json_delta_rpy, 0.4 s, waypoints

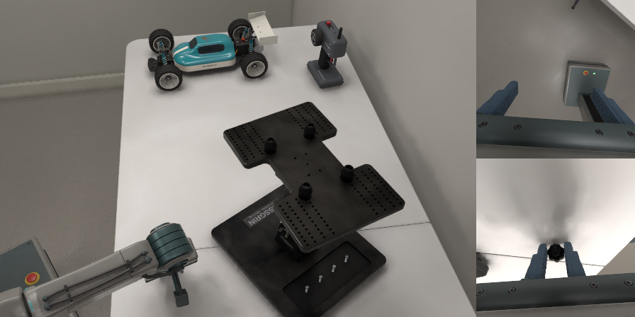R 477 -482 765, 6 36 -93, -99 17 1, 24. L 450 378 1186, 0 0 -100, 0 -100 0, 110. Camera 300 -1018 1691, 39 56 -73, 81 -58 -1

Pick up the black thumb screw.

{"right": {"position": {"x": -0.3, "y": -1.7, "z": -8.0}, "rotation": {"roll": 15.8, "pitch": -3.1, "yaw": -0.7}, "grip": 0.00}, "left": {"position": {"x": 0.1, "y": 0.0, "z": 0.0}}}
